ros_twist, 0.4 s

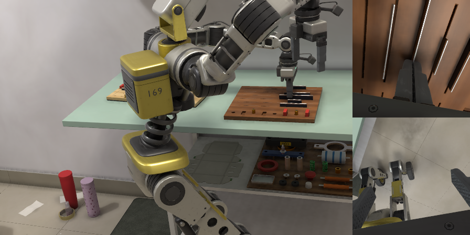R 330 -280 327, 0 0 -100, 0 -100 0, 110. L 527 137 38, 0 0 -100, -65 -76 -1, 1. Base. Camera -445 -1434 811, 28 87 -41, 93 -35 -12

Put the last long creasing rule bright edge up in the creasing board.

right_twist: {linear: {x: 0.000, y: 0.000, z: 0.000}, angular: {x: 0.00, y: 0.00, z: 0.00}}
right_gripper: {position: 0.110}
left_twist: {linear: {x: -0.019, y: 0.022, z: 0.058}, angular: {x: 0.00, y: 0.00, z: 0.08}}
left_gripper: {position: 0.000}
cmd_vel: {linear: {x: 0.000, y: 0.000}, angular: {z: 0.000}}
